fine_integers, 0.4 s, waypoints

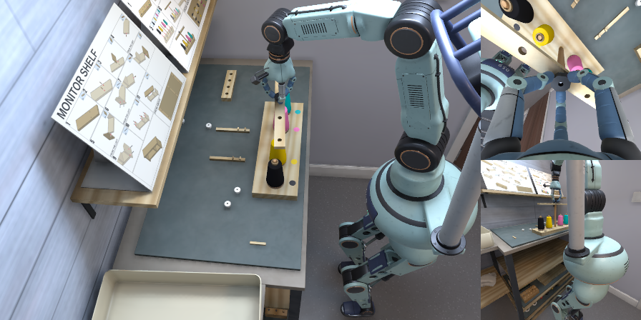R 374 -189 1141, 0 0 -100, 17 -99 0, 26, tips 0 -21 146, 18 10 146, -19 11 145. Base. Camera 366 767 2053, 10 -61 -79, -100 -7 -8
37398,-18938,114120,-31265,-2647,39,2594,0,-2061,14583,1789,995,14559,-1889,1095,14535,0,0,0

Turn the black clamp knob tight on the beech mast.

37313,-18990,113936,-29639,10332,116,1094,0,636,13080,-1402,-866,12193,1285,-847,12182,-11,3,0
